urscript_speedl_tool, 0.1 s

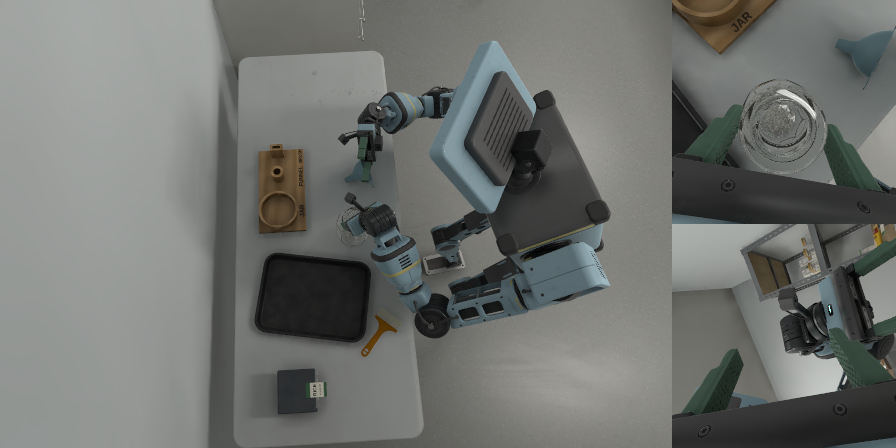R 66 1257 639, -16 -26 -95, 14 95 -28, 86. L 48 1399 539, -27 89 38, 82 0 57, 78. Base. Camera 1562, -1 94 35, 100 1 0

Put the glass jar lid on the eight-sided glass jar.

speedl(in_tool([0.000, 0.000, 0.000, 0.00, 0.00, 0.00]), a=5) # right
rq_move(55) # right
speedl(in_tool([-0.007, 0.004, 0.063, 0.00, 0.00, 0.00]), a=5) # left
rq_move(97) # left
set_base([0.000, 0.000, 0.00])
